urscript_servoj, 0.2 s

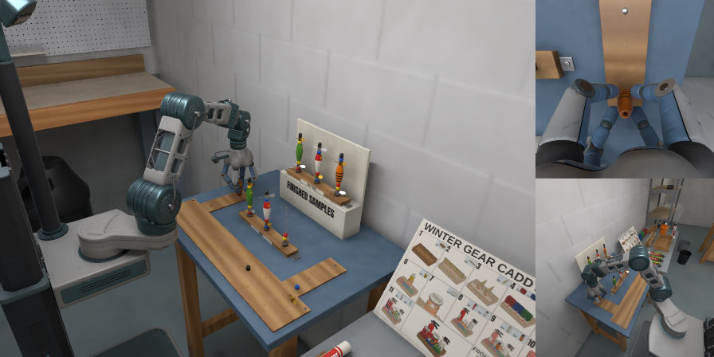R joints 37 -62 26 93 0 61 -21, 569 74 51, 0 0 -100, 70 72 0, 34, tips 0 -26 158, 26 0 158, 0 27 158, -27 0 158. Torso joints 550. Base. Camera -91 -1057 784, 50 72 -47, 82 -57 1
servoj([0.6545, -1.0903, 0.4618, 1.6183, 0.0021, 1.0628, -0.3644])
rq_move(202)
set_thumb([0.000, -0.026, 0.158])
set_index([0.026, 0.000, 0.158])
set_middle([0.000, 0.027, 0.158])
set_ring([-0.027, 0.000, 0.158])
set_torso([0.550])
set_base([0.000, 0.000, 0.0000])

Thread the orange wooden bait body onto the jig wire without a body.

servoj([0.6561, -1.0922, 0.4654, 1.6235, 0.0018, 1.0522, -0.3640])
rq_move(219)
set_thumb([0.000, -0.020, 0.158])
set_index([0.020, 0.000, 0.158])
set_middle([0.000, 0.022, 0.158])
set_ring([-0.021, 0.000, 0.158])
set_base([0.000, 0.000, 0.0001])
